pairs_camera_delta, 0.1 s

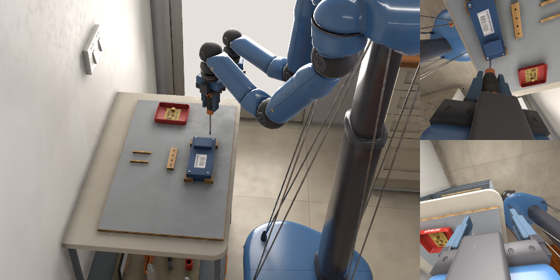R 85 -223 2285, 0 74 67, 100 7 -7, 86. L 2 -126 2010, 0 74 67, -82 -38 42, 33. Base. Camera 1468, 0 -74 -67

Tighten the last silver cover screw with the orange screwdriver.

R: position x=-1 y=+0 z=+0 rotation rx=-0.1 ry=+0.0 rz=+0.0 | L: position x=-20 y=-1 z=+1 rotation rx=+0.1 ry=-13.7 rz=-12.4 grip=-33 | base forward=+0 left=+0 turn_left=+0.0
